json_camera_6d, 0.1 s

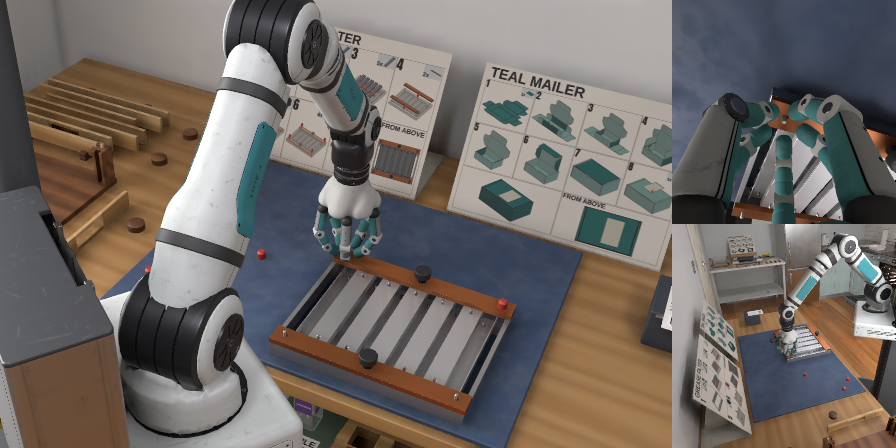R 20 41 1582, -4 81 59, 50 53 -69, 25, tips 0 -21 146, 20 -6 146, 12 17 146, -12 17 147, -20 -7 146. Base. Camera 1833, 4 -80 -59
{"arm": {"position": [0.020, 0.041, 1.582], "rotation": [0.866, -0.267, 0.423, 0.499, 0.528, -0.687], "gripper": 0.025, "thumb": [0.000, -0.021, 0.146], "index": [0.020, -0.006, 0.146], "middle": [0.012, 0.017, 0.146], "ring": [-0.012, 0.017, 0.147], "little": [-0.020, -0.007, 0.146]}, "base": [0.000, 0.000, 0.000]}

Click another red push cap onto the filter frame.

{"arm": {"position": [0.020, 0.042, 1.583], "rotation": [0.866, -0.267, 0.423, 0.499, 0.528, -0.687], "gripper": 0.026, "thumb": [0.000, -0.021, 0.146], "index": [0.019, -0.006, 0.147], "middle": [0.012, 0.017, 0.146], "ring": [-0.012, 0.017, 0.147], "little": [-0.020, -0.007, 0.146]}, "base": [0.000, 0.000, 0.000]}
